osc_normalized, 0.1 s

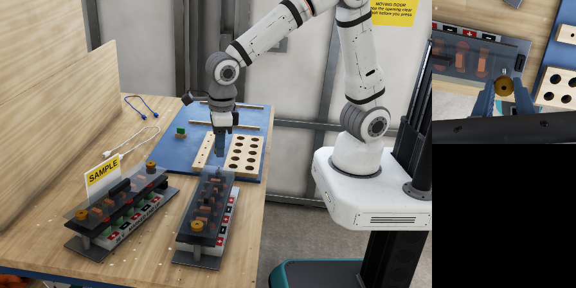R 502 140 160, 0 0 -100, 7 -100 0, 25. Camera 550 1066 667, -4 -88 -47, -100 3 2

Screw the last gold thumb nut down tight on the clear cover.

[-0.002, -0.002, -0.052, 0.000, 0.000, 0.000, 0.99]
